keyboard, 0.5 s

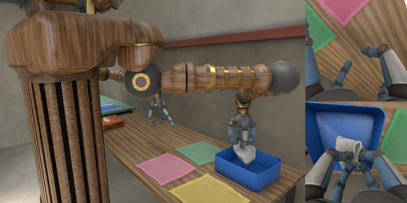R 475 498 1055, 0 100 0, 12 0 99, 15, tips 0 -20 176, 15 -1 174, 2 15 174, -16 2 174. L 21 450 1343, 0 100 0, -77 0 -64, 45, tips 0 32 179, 146 0 158, 0 -32 179, -146 0 157. Base. Camera 649, -1 22 98, 100 4 0

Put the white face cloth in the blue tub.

R> d7 f46 s5 k1 e2 l1 x15 L> x1
